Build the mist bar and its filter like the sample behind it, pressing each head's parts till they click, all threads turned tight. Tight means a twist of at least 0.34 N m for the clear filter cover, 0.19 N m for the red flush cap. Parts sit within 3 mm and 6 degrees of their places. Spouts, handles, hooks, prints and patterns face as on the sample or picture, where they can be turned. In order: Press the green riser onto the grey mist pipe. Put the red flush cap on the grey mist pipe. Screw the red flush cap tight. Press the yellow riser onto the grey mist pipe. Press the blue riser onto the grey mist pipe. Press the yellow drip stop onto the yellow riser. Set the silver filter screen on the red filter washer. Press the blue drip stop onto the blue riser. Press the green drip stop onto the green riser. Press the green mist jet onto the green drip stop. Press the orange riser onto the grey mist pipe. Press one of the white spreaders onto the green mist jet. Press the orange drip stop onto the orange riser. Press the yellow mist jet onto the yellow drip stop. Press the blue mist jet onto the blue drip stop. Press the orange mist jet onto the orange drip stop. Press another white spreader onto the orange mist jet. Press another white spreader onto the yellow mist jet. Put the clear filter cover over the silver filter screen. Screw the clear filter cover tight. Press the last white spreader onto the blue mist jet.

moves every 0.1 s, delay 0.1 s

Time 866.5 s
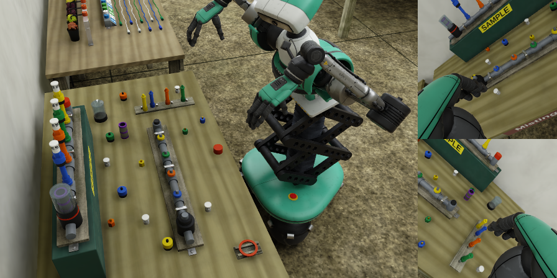C542 R501678581500600501407500464096t515488623i521606624m504606625r487607622l472604602e512657670 L544684476501600499594500535096t515512623i521394624m504394625r487393622l472396602e634686480

hold
B501502500
B504508499
L500500499 B509516497
R500500497 B513525496
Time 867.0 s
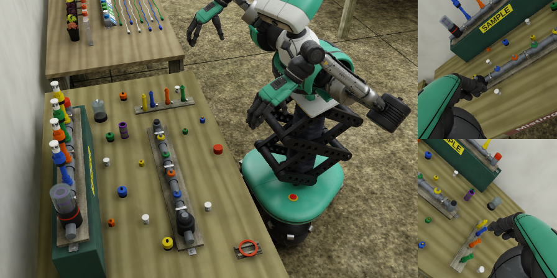C542 R500678579500600500406500465096t515488623i521606624m504606625r487607622l472604602e512657667 L543683474501600499594500534096t515512623i521394624m504394625r487393622l472396602e633686477

B517533495
B521540494
B525546493
B527551492
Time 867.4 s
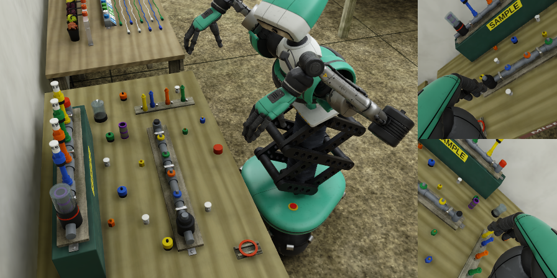C542 R498678565500600501406500466096t515488623i521606624m504606625r487607622l472604602e511657656 L539683459501600499594500533096t515512623i521394624m504394625r487393622l472396602e630685464

B530555491
B532559491
B533562491
B533564490
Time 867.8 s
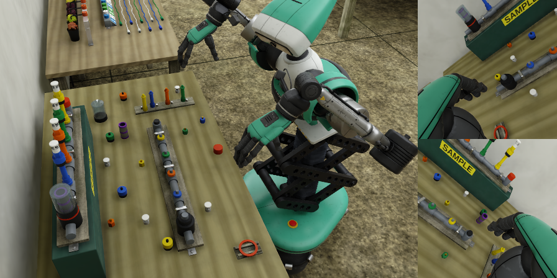C542 R492678538500600501405500469096t515488623i521606624m504606625r487607622l472604602e508657626 L530684431501600499595500530096t515512623i521394624m504394625r487393622l472396602e621685430

B534564490
B534563490
B533561491
B531559491
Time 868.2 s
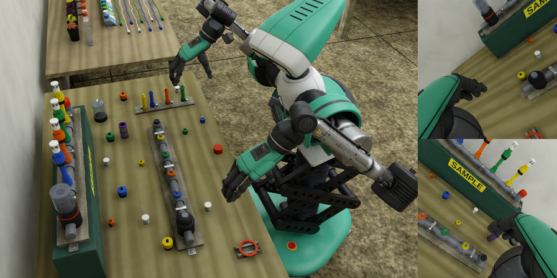C542 R487678515500600501404500471096t515488623i521606624m504606625r487607622l472604602e506657606 L523684406501600499596500528096t515512623i521394624m504394625r487393622l472396602e614685408

B529555492
B527550492
B523543493
B520537494
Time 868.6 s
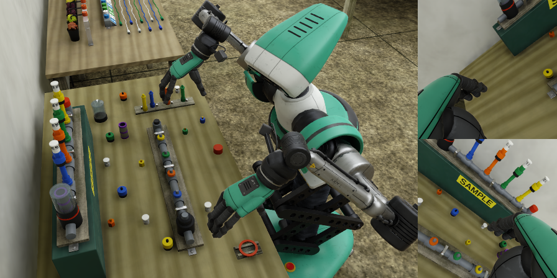C542 R482678492500600501404500473096t515488623i521606624m504606625r487607622l472604602e502657582 L514684383501600500597500526096t515512623i521394624m504394625r487393622l472396602e606685382

B516530495
B512522497
B507514498
hold
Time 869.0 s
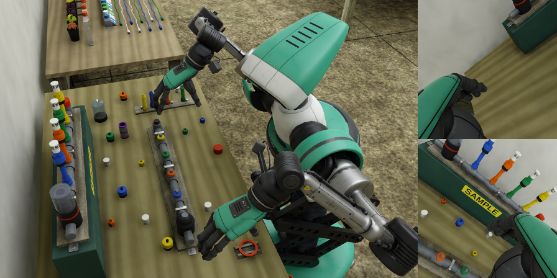C542 R478678480500600501403500475096t515488623i521606624m504606625r487607622l472604602e500657569 L510684371501600500597499524096t515512623i521394624m504394625r487393622l472396602e600685367

hold
hold
B500501500
Li501500500r500508501l500501501
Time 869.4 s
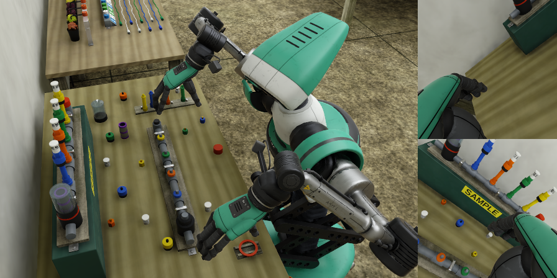C542 R479678481500600501403500475096t515488623i521606624m504606625r487607622l472604602e500657568 L510683372501600499597500524096t515512623i521394624m504394625r487393622l472396602e600685365

Li502500500m501500500r500538496l502520507
Lm502500500r502563471l505552499
Li502500500r502555450l507563472
Lr502530454l505543453
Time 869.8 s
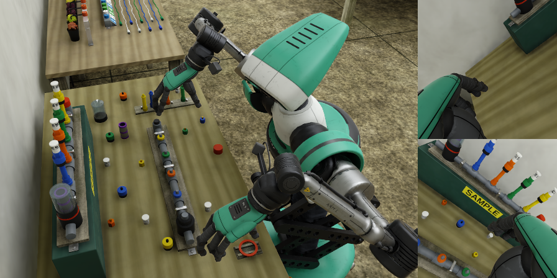C542 R478678480500600501403500475096t515488623i521606624m504606625r487607622l472604602e500657567 L510684371501600499597500524096t515512623i523395624m505394625r488445608l474432608e600686365

Lr501507474l502516460
Lr501501493l500501483
Lr501500498l501500497
Lr500499495l501500496
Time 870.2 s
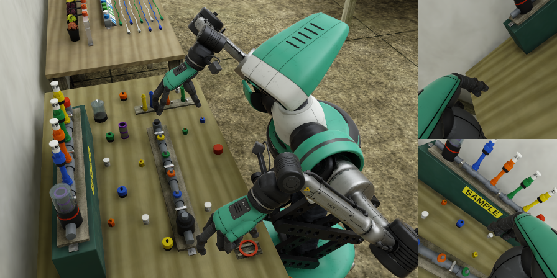C542 R478678480500600501403500475096t515488623i521606624m504606625r487607622l472604602e500657567 L510684371501600499597500524096t515512623i524395624m506394625r490461571l479462563e600685365

Ri501500500r500492501l500499501
Ri502500500m501500500r500462496l502480507 Lr500500498l500500498
Rm502500500r502437471l505448499 Lr500500499l500500499
Ri502500500m502500500r502445450l507437472
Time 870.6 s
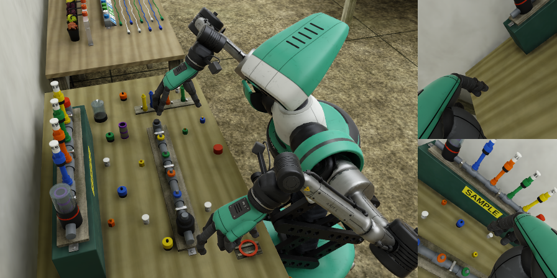C542 R478678480500600501403500475096t515488623i522605624m504606625r487583622l473594607e500657567 L510684371501600499597500524096t515512623i524395624m506394625r490460567l479461560e600685365

Rr502471453l505456452
Rr501494474
Rl500500480
Rr501500498
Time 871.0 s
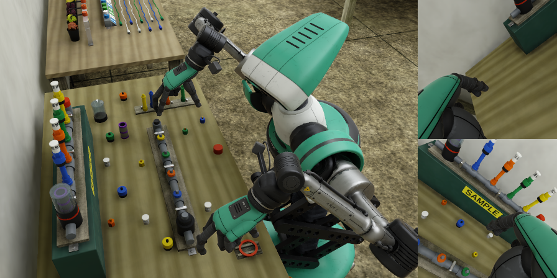C542 R478678480500600501403500475096t515488623i524605624m506606625r490540571l478538563e500657567 L510684371501600499597500524096t515512623i524395624m506394625r490460566l479461559e600685365

R500500505500498500500t500505501i500492501m500494500r500500495l501500498
R500502513500496500500t500511501i500486501m500489500
R499505525500493500500t500511501i500486501m500488500
R498508535500489500500t500513500i500489500m500488500
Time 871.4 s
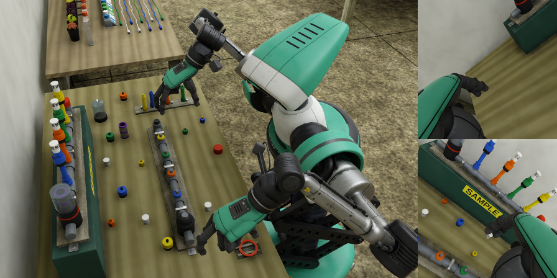C542 R478679484500600501404500471087t515495624i524595626m506599625r490540567l479539560e500658570 L510684371501600499597500524096t515512623i524395624m506394625r490460566l479461559e600685365

R497511543500486500500t500512500i500489500m500488500
R497514549500484501500t500513500i500489500m500488500e521534552
R498517553499483501500t500513500i500489500m500488500
R498518554499483500500t500512500i500489500m500488500
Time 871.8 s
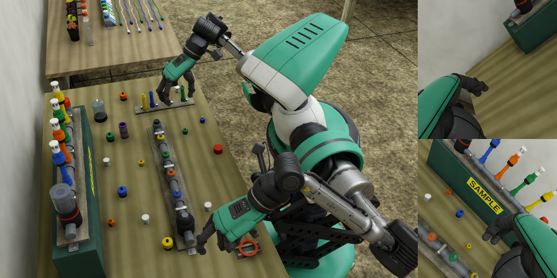C542 R477684502499600500412499452058t515510624i524581626m506584625r490540566l479539560e505670588 L510684371501600500597500524096t515512623i524395624m506394625r490460566l479461559e600686365

R497519554500483500500t500510500i500495500m500489500
R497520554500483500500t500502500i500495500m500495500
R497521553500483500500t500502500m500497500
R497521553500483501500
